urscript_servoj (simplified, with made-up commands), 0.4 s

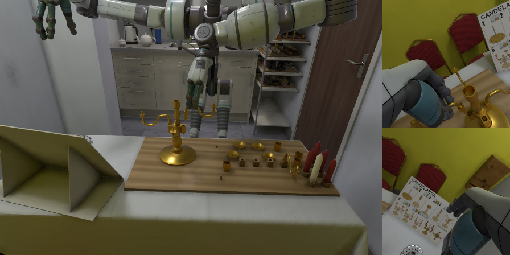R joints 32 97 14 114 89 -73 26, 604 -510 485, 0 0 -100, 100 0 0, 119, tips 21 -14 152, 30 130 154, 6 130 155. L joints 127 32 -107 127 54 -79 109, 615 -23 248, 0 -9 -100, -99 -10 1, 3, tips 21 -47 153, 33 -70 154, 10 -70 154. Torso joints 453. Base. Camera 1419 96 565, -88 -14 -46, -16 99 1
right: servoj([0.5627, 1.6948, 0.2499, 1.9814, 1.5561, -1.2699, 0.4591])
right: rq_move(0)
right: set_thumb([0.021, -0.014, 0.152])
right: set_index([0.030, 0.130, 0.154])
right: set_middle([0.006, 0.130, 0.155])
left: servoj([2.2214, 0.5586, -1.8734, 2.2138, 0.9341, -1.3867, 1.9100])
left: rq_move(249)
left: set_thumb([0.021, -0.047, 0.153])
left: set_index([0.033, -0.070, 0.154])
left: set_middle([0.010, -0.070, 0.154])
set_torso([0.453])
set_base([0.000, 0.000, 0.0000])

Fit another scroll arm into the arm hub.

right: servoj([0.5666, 1.6884, 0.2487, 1.9814, 1.5528, -1.2719, 0.4578])
left: servoj([2.2065, 0.5219, -1.8728, 2.2008, 0.9312, -1.4186, 1.9473])
left: rq_move(255)
left: set_thumb([0.024, -0.073, 0.142])
left: set_index([0.031, -0.056, 0.149])
left: set_middle([0.008, -0.058, 0.148])
set_base([0.000, 0.000, 0.0003])
